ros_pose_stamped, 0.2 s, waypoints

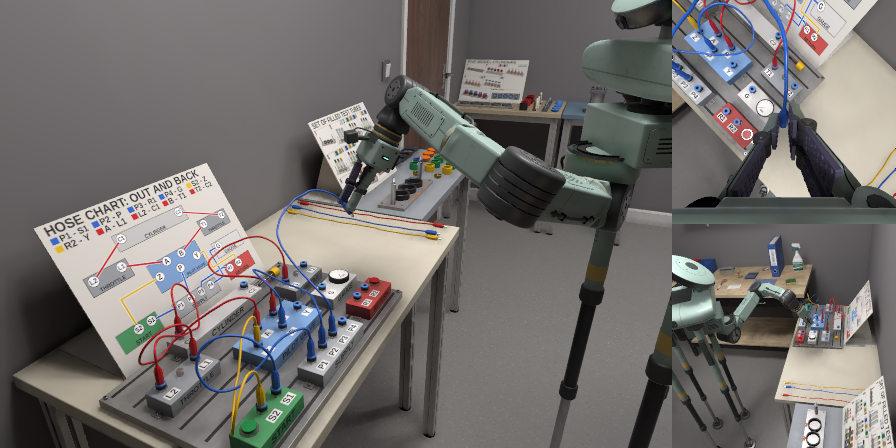R 711 -79 209, 48 8 -88, 29 -95 7, 11. Base. Camera 743 890 579, 0 -92 -40, -100 1 -3
pose: {position: {x: 0.7110, y: -0.0788, z: 0.2090}, orientation: {x: -0.956, y: -0.152, z: -0.249, w: 0.002}}
gripper: {position: 0.0110}
base: {forward: 0.0000, left: 0.0000, turn_left: 0.000}

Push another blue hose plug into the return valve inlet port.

pose: {position: {x: 0.6994, y: -0.0444, z: 0.2060}, orientation: {x: -0.946, y: -0.053, z: -0.319, w: -0.007}}
gripper: {position: 0.0000}
